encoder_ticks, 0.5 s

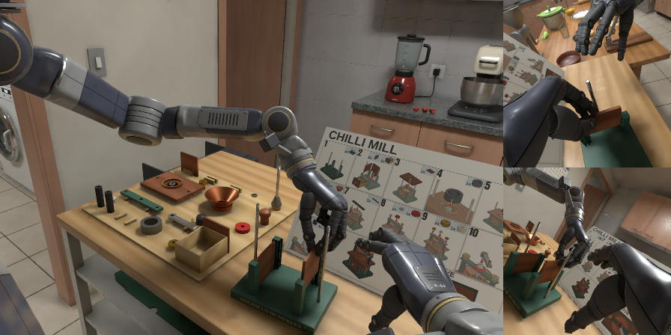R joints 37 51 -50 46 115 -81 -85, 580 -140 1034, 5 65 -75, 26 72 64, 96, tips 15 -12 123, 21 106 124, 4 106 125, -13 107 122, -28 104 102. L joints 23 58 -68 62 86 -59 -18, 570 -3 1004, -24 -31 -92, -68 73 -7, 0, tips 15 -39 124, 24 -54 126, 7 -55 125, -10 -43 56, -22 -42 51. Torso joints 702. Base. Camera 269 -473 1392, 31 86 -40, 94 -33 3
2467,2627,1478,2576,3354,1131,1083,96,15,-12,123,21,106,124,4,106,125,-13,107,122,-28,104,102,2308,2710,1280,2751,3022,1381,1845,0,15,-39,124,24,-54,126,7,-55,125,-10,-43,56,-22,-42,51,702,0,0,2048

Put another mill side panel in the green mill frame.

2467,2627,1478,2575,3354,1131,1082,96,15,-12,123,21,106,124,4,106,125,-13,107,122,-28,104,102,2298,2674,1268,2711,3019,1422,1798,0,16,-51,120,22,-46,123,6,-50,123,-11,-42,56,-21,-42,51,703,0,0,2048
